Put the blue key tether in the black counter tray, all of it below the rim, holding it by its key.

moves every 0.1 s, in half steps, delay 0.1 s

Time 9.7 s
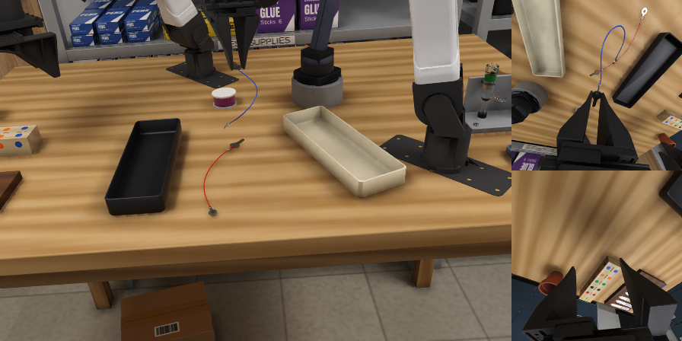C532 R400571453502600500569499427075 L485563418498600503404499471016

L363522487500526506500
L381526485500522503500
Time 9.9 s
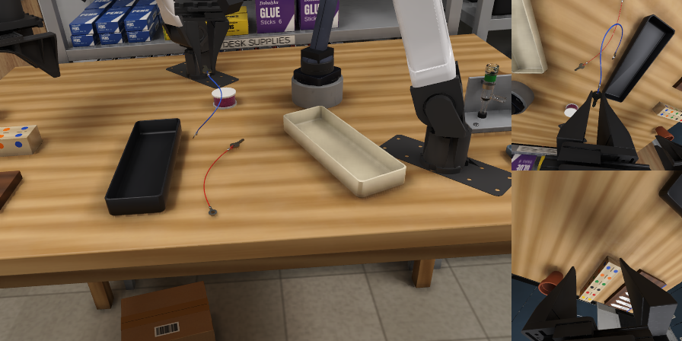C532 R400571453502600500569499427075 L474564418495600503403496476016

L404528489498516501500
L430528491
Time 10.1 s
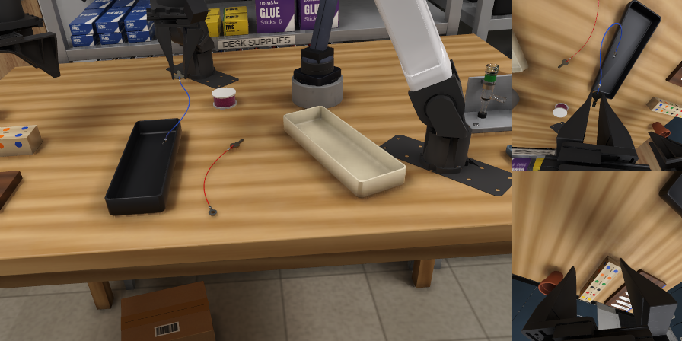C532 R400571453502600500569499427075 L464566417492600504402493480016

L454522495499508498500
L471518496
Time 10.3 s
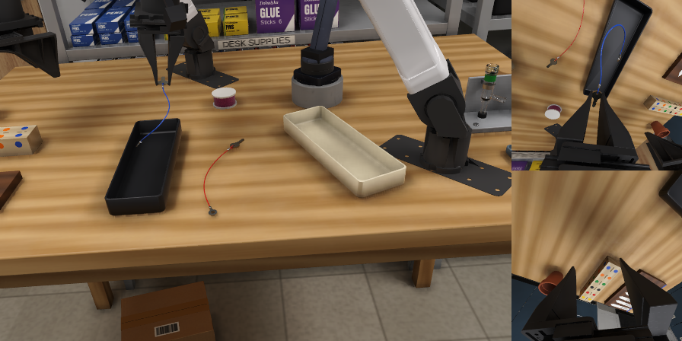C532 R400571453502600500569499427075 L459568417492600504402493482016

hold
hold
